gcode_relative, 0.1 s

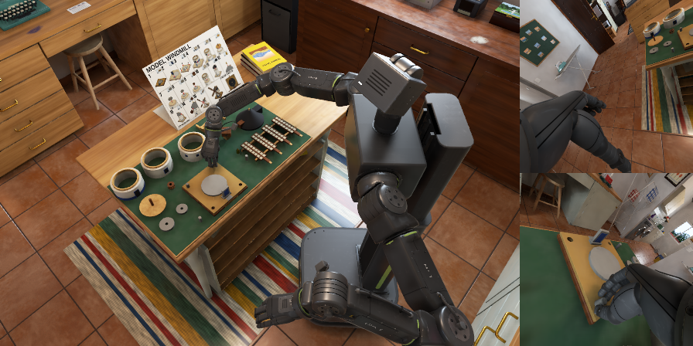R 589 -191 48, 3 0 -100, 18 98 0, 13, tips 13 25 104, 20 50 105, 6 51 105, -8 35 49, -19 34 44. L 318 469 304, 0 0 -100, -100 0 0, 81, tips 13 10 103, 18 -89 104, 3 -90 105, -11 -90 102, -24 -88 86. Base. Camera 320 749 1226, 6 -60 -80, -100 -5 -3

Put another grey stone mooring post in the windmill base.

T1 G91 G1 X0.0 Y0.0 Z0.0 A0.0 B0.0 C0.0 S20.3
